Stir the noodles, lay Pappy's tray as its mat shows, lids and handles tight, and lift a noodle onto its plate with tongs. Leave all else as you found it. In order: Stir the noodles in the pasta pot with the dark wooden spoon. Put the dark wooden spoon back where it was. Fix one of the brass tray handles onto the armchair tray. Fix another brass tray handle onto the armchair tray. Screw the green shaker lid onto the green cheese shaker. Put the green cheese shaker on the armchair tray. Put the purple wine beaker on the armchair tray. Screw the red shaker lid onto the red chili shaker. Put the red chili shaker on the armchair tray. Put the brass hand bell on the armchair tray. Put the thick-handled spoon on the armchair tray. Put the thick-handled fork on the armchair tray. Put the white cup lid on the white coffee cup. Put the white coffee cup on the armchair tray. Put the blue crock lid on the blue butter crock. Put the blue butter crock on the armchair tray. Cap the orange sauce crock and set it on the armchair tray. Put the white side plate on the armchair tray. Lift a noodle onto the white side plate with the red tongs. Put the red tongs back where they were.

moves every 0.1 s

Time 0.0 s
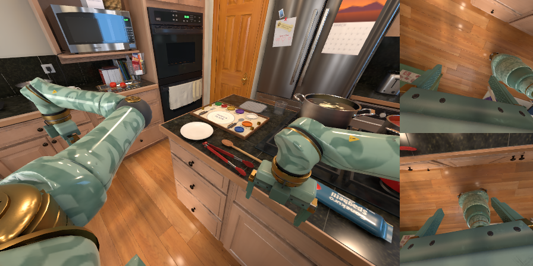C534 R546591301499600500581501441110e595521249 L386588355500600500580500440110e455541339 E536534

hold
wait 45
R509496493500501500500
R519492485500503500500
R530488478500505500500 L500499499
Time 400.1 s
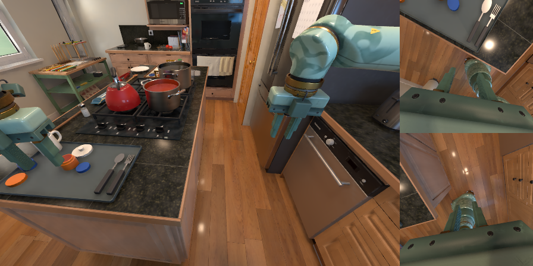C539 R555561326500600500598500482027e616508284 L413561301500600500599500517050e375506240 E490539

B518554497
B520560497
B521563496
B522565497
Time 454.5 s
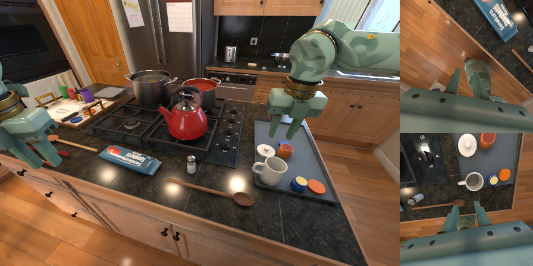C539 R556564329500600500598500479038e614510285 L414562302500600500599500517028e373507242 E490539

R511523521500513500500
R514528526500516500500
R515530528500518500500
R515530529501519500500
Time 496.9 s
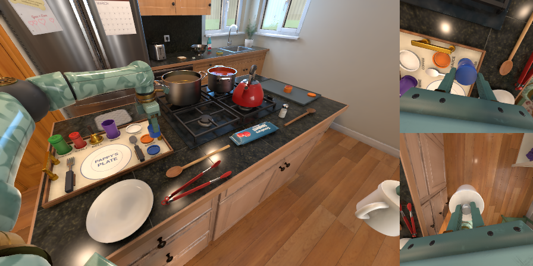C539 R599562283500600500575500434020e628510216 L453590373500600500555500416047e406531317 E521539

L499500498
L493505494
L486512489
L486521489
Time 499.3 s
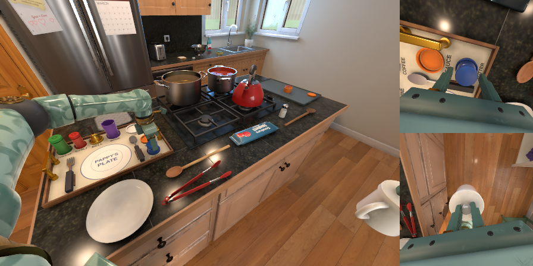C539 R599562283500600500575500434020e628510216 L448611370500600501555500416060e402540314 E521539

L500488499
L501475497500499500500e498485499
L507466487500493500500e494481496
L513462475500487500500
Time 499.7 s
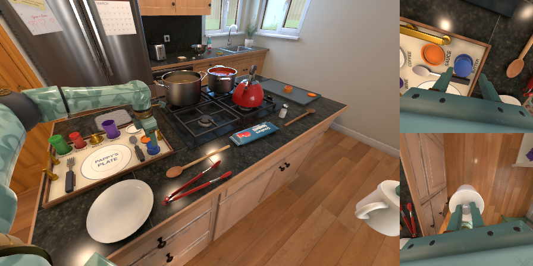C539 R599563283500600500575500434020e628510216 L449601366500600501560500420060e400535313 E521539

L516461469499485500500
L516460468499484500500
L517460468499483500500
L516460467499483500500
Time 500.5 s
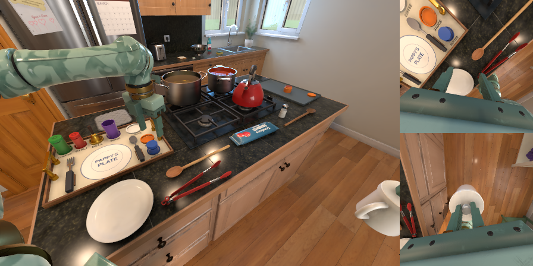C539 R599563283500600500575500434020e628510216 L462570342500600501588500453060e396519308 E521539

L511474479499489500500
L507482486499493500500
L504491493500496500500
L501497497
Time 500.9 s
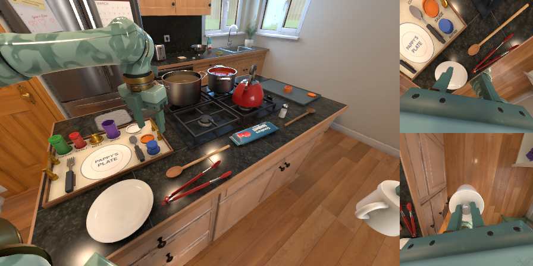C539 R599563283500600500575500434020e628510216 L465562335500600500593500463060e397514307 E521539

hold
hold
hold
B497502500
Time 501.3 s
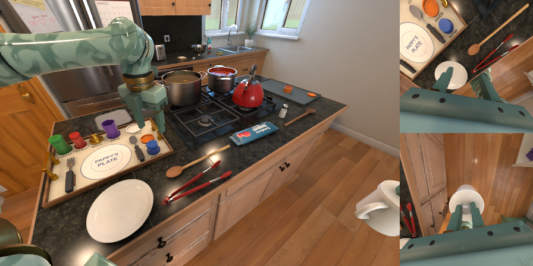C539 R599563283500600500575500434020e628510216 L465562335500600500593500464060e397514307 E521539

B492505501
B487510502
B481514503
B476517504
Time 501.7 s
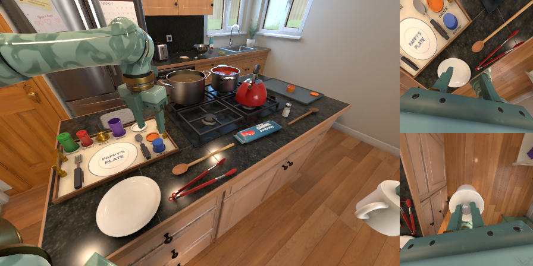C539 R599563283500600500575500434020e629510217 L465562335500600500593500464060e399514308 E521539

B471520505
B467523505
B463526506
B459528507
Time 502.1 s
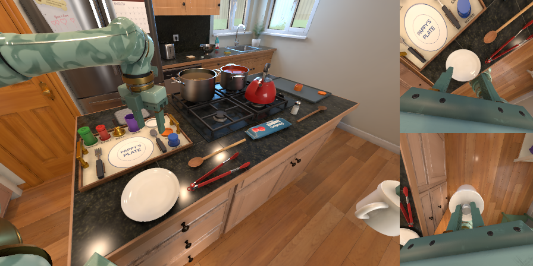C539 R599563283500600500575500434020e630510217 L465562335500600500593500464060e400514309 E521539

B457530507
B455532507
B454533507
B454532507
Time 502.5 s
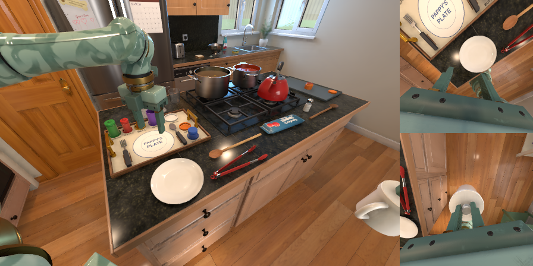C539 R599563283500600500575500434020e631510218 L465562335500600500593500464060e400514309 E521539

B454532507
B456531507
B457530507
B460528507
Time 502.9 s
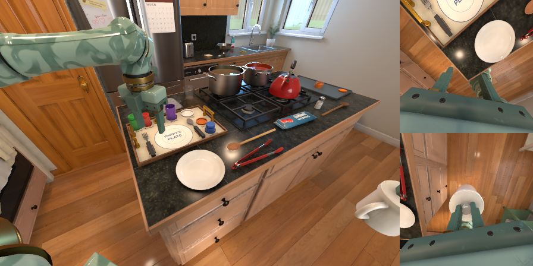C539 R599562283500600500575500434020e629510216 L465562335500600501593500464060e398514307 E521539

B462527506
B467524505
B471521504
B475517504
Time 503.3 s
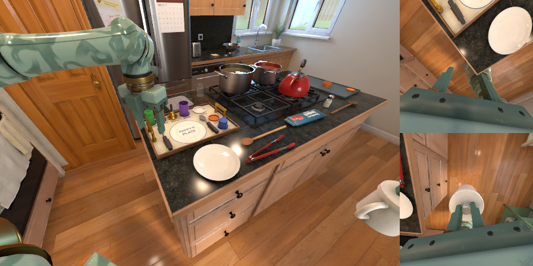C539 R599562283500600500575500434020e630510217 L465562335500600501593500464060e399514308 E522539

B480513503
B486510503
B492506502
B497503501
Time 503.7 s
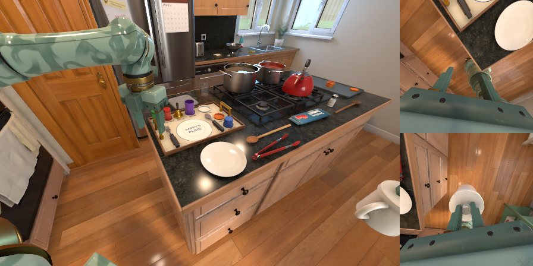C539 R599562283500600500575500434020e629510217 L465562335500600501593500464060e398514307 E522539

B499506501
B500513502
B499523504
B498531506
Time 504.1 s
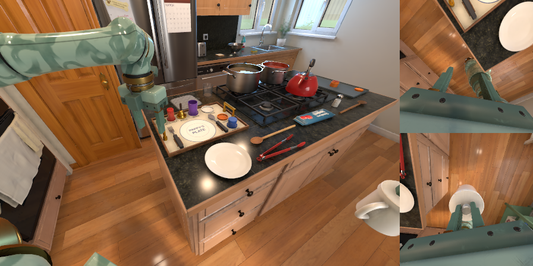C539 R599563283500600500575500434020e629510216 L465562335500600501593501464060e398514307 E521539

B498538508
B498544509
B498549509
B498553510
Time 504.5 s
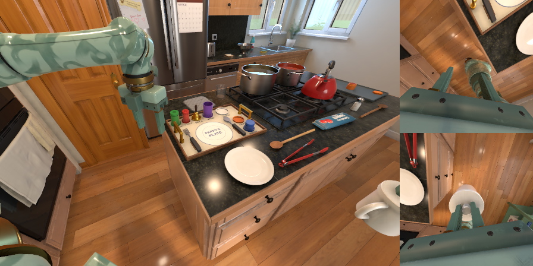C539 R599563283500600500575500434020e631510215 L465562335500600500593500464060e400514307 E521539

B497555511
B497555511
B497554510
B498552510
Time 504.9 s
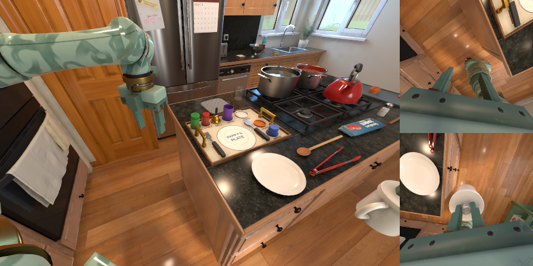C539 R599562283500600500575500434020e631510215 L465562335500600500593500464060e400514307 E521539

B498548509
B498542509
B498536507
B499529506
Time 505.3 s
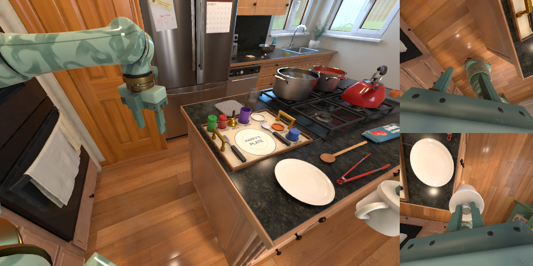C539 R599562283500600500575500434020e629510216 L465563335500600500593500463060e398514307 E522539

B499520504
B499511502
B500504501
B502501501
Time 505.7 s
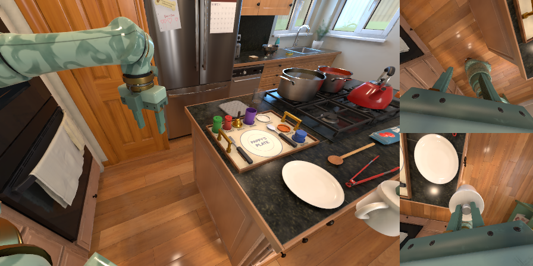C539 R599562283500600500575500434020e628510216 L465562335500600500593500464060e397514307 E522539

B504502502
B506503504
B508505505
B510506506
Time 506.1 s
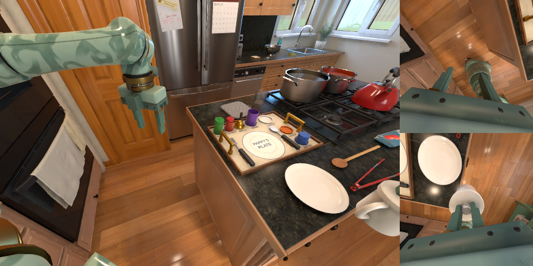C539 R599562283500600500575500434020e629510216 L465562335500600500593500464060e398514307 E521539

B512507507
B514508509
B516510510
B518511511
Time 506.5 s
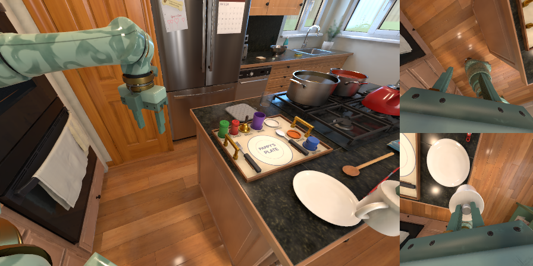C539 R599563283500600500575500434020e628510216 L465562335500600501593500464060e397514307 E521539

B519512512
B521512513
B523513515
B524514516
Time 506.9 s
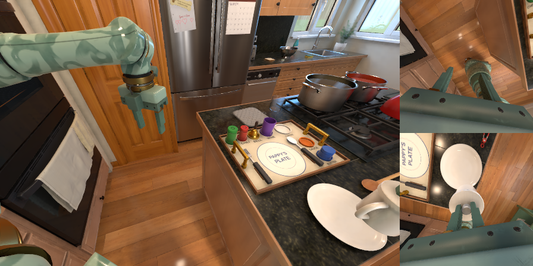C539 R599563283500600500575500434020e628510214 L465562335500600501593500464060e398514306 E521539

B525516516
B526516516
B528517517
B528517518
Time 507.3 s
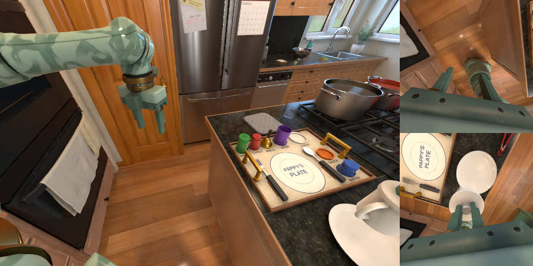C539 R599562283500600500575500434020e629510214 L465562335500600501593500464060e398514306 E521539

B529518519
B530518519
B531518519
B531519519
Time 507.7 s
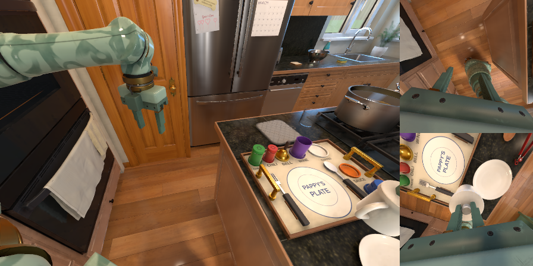C539 R599562283500600500575500434020e629510213 L465562335500600500593500464060e398514306 E521539

B531519520
B531519520
B531519520
B531519519
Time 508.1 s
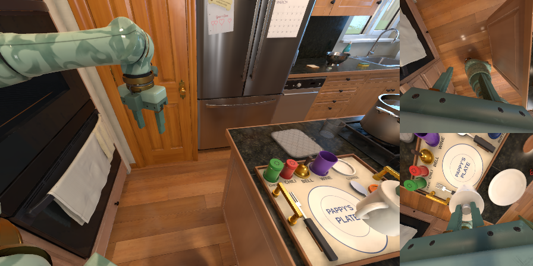C539 R599563283500600500575500434020e629510214 L465562335500600500593500464060e398514306 E521539

B530518519
B530518519
B530518519
B529518518
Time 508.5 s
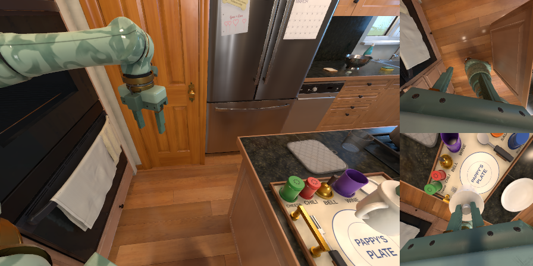C539 R599563283500600500575500434020e629510214 L465562335500600500593500464060e398514306 E521539

B528517517
B527516517
B526515517
B524515516
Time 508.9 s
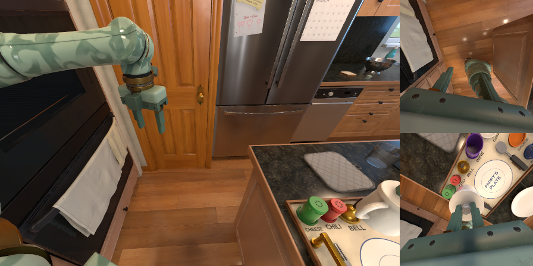C539 R599563283500600500575500434020e629510214 L465562335500600500593500464060e398514306 E521539

B523514514
B522513513
B520512512
B518511512
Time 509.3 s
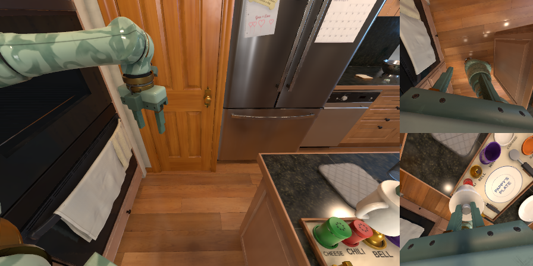C539 R599563283500600500575500434020e628510215 L465562335500600500593500464060e398514306 E521539

B516510510
B514509509
B513507508
B511506507
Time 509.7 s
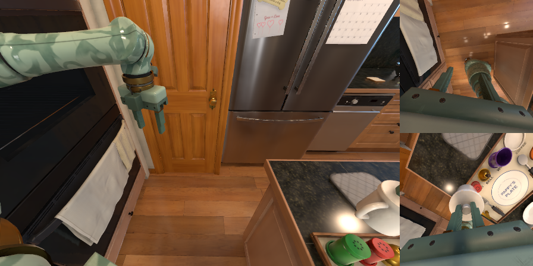C539 R599562283500600500575500434020e629510215 L465562335500600500593500464060e398514307 E521539

B509505505
B506504504
B504503503
hold
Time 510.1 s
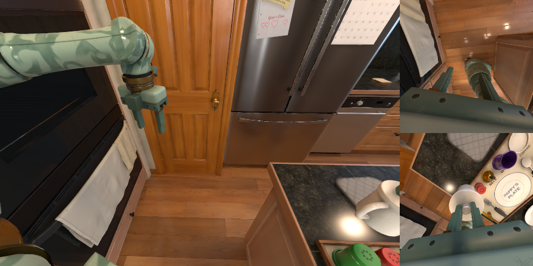C539 R599562283500600500575500434020e629510216 L465562335500600500593500464060e398514307 E521539

hold
hold
E497500
E480500
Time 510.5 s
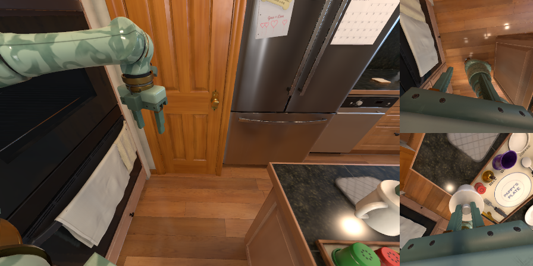C539 R599563283500600500575500434020e628510217 L464562335500600500593500464060e397514307 E521539

E451500
E416500
E387500
E372500
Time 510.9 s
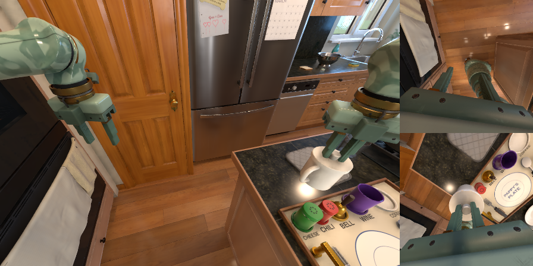C539 R573563313500600500593500464020e624510261 L429562317500600500600500498060e376514267 E501539

E373500
E390500
E422500
hold
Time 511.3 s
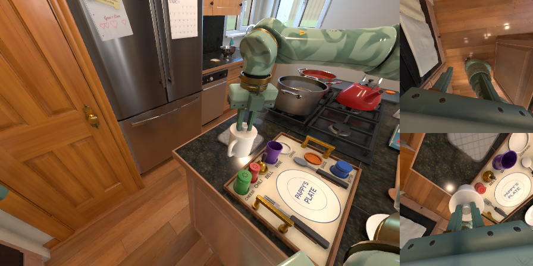C539 R529563336500600500600500507020e597510311 L397562278500600500591500541060e370514210 E476539

hold
hold
hold
hold
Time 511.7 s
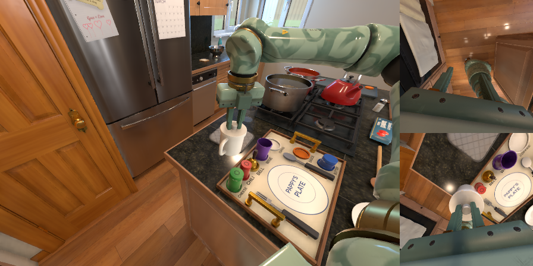C539 R525563337500600500599500511020e594510315 L395562274500600500590500544060e371514205 E474539

hold
hold
R511499507500504500500
R523499515500508500500
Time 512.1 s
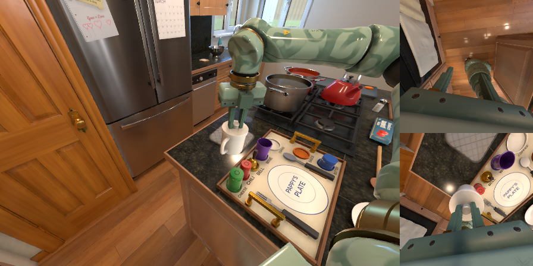C539 R528563340500600500600500507020e595511314 L395563274500600500590500544060e371514205 E474539

R535499523500512500500
R542499528500515500500
R546499531500517500500
R546498531500517499500
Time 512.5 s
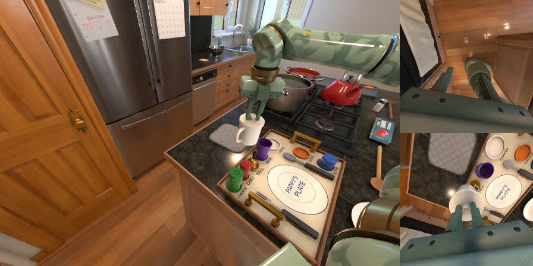C539 R545563351500600500599500486020e603515310 L395562274500600500590500544060e371514205 E474539

R546499531500517499500
R546498531501517500500
R546499531501517500500
R546499531500517499500
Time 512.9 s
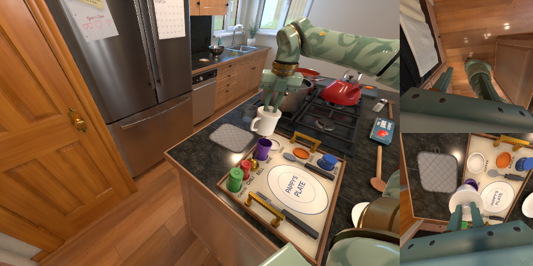C539 R564563365499600500593501462020e607518307 L395562274500600500590500544060e371514205 E474539

R546499531500517499500
R546499531501517499500
R546503531501516499500
R544509530501516499500
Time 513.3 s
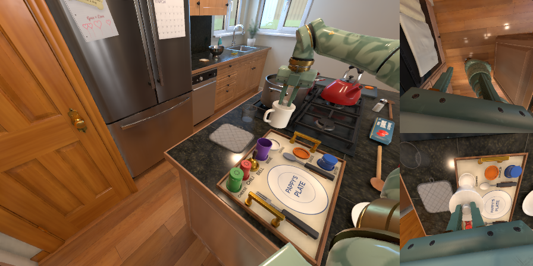C539 R583564378499600499581500441020e605518309 L395562274500600500590500544060e371514205 E474539

R537523525501514499500
R528535519501510499500
R516543511500506499500
R507543505
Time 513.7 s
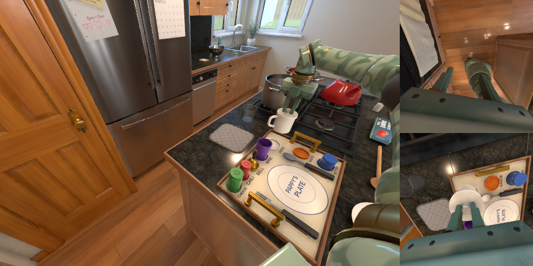C539 R592577385500600500573500431020e602523313 L395562274500600500590500544060e371514205 E474539

R502535501
R500523499
R499511499
hold
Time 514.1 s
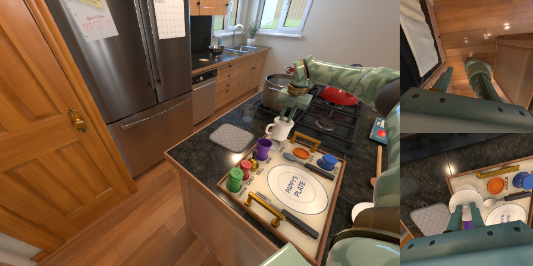C539 R593588385500600500572500431020e602528313 L395562274500600500590500544060e371514205 E474539

hold
hold
R492502494
R484506488
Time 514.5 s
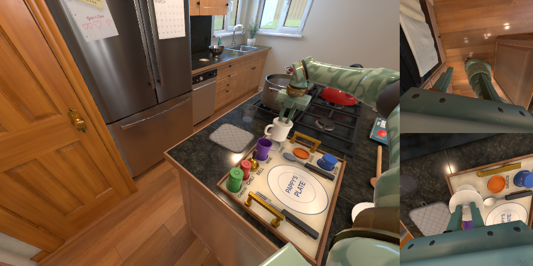C539 R591589384501600500572499431020e603528313 L395562274500600500590500544060e371514205 E474539

R481509486
R483511488e505502495
R490512493500500501500e502502498
R497512497e501502499
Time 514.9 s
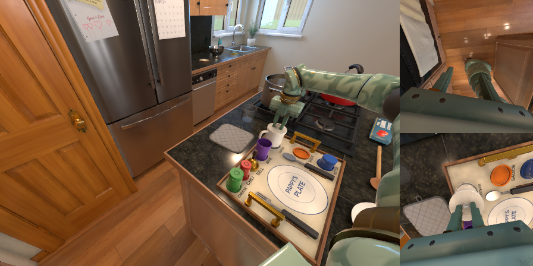C539 R585595380500600500572500431020e605529311 L395563274500600500590500544060e371514205 E474539

R500510499
R500507499
R500503499
hold
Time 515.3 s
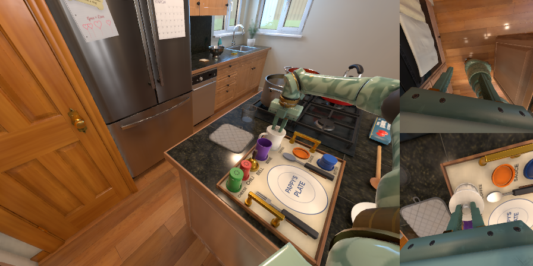C539 R585597380500600500572500431020e606530311 L395563274500600500590500544060e371514205 E474539

hold
hold
R500501499500500500513
hold
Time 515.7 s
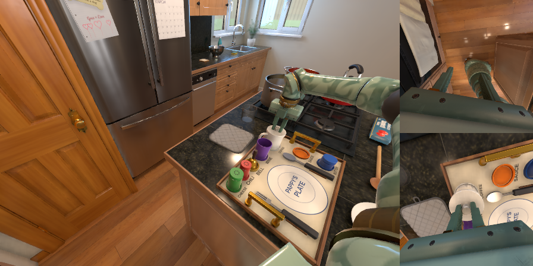C539 R585597380500600500572500431020e606530311 L395563274500600500590500544060e371514205 E474539

hold
R500501500
hold
hold
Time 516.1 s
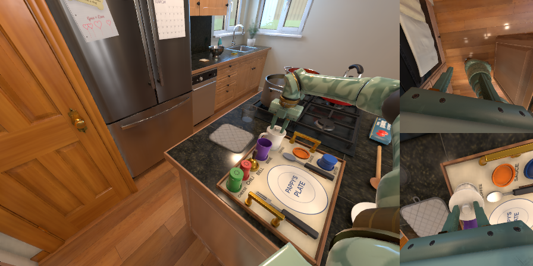C539 R585597380499600500572501431033e606530311 L395563274500600500590500544060e371514205 E474539

R500489500
R499476499
R491465494500496500500
R481462487500492500500
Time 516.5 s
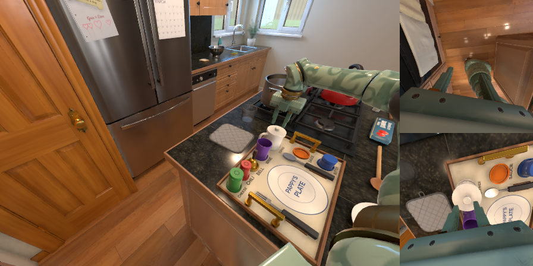C539 R584589379500600500574501432033e607528310 L395563274500600500590500544060e371514205 E474539

R470468479500488500500
R462477474499485500500
R458483471499483500500
R457484470499482500500
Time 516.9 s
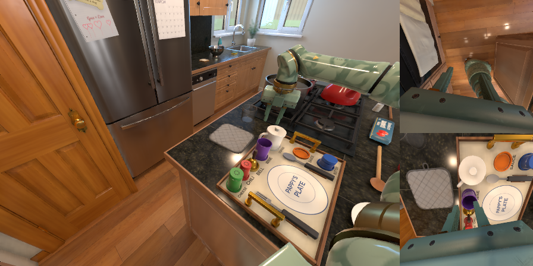C539 R567577367500600501587500452033e609525307 L395563274500600500590500544060e371514205 E474539

R456485469499482500500
R456485469499482500500e493489504
R456485470499482501500e491487505
R456484470499482501500e488486507
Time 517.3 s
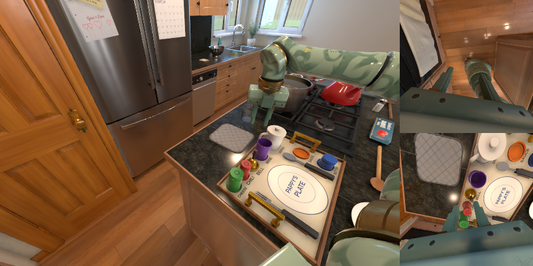C539 R549571355500600500597500476033e606521309 L395562274500600500590500544060e371514205 E474539

R456484470500482501500e484485509
R457485470500482500500
R459486471499483500500
R462487474499485501500
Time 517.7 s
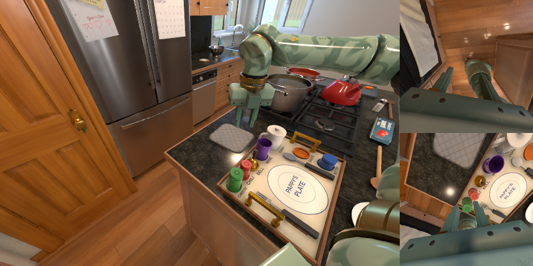C539 R532565343501600501600499500033e599514313 L395562274500600500590500544060e371514205 E474539

R471490480499488501500
R481493486499492501500
R491497493499496501500
hold
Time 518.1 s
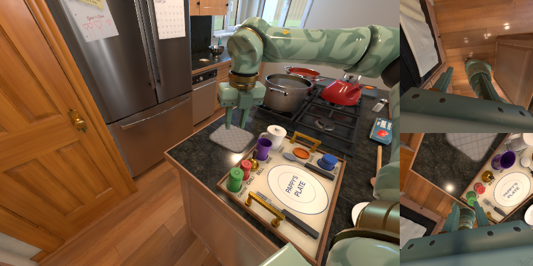C539 R526562338500600500599500510033e594511315 L395562274500600500590500544060e371514205 E474539

hold
R500499500500500500500
hold
B495499501
